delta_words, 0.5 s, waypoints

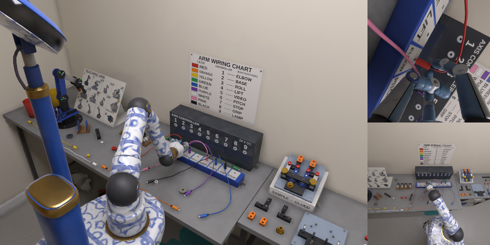R -8 965 1312, 26 33 91, 18 -94 29, 24, tips 0 28 102, 14 8 147, -13 8 147. Base. Camera 1841, 0 53 85, 100 -1 0

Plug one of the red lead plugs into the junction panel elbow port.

R left 1 away 4 close 1t500500500i500500500m500500500 B500500500
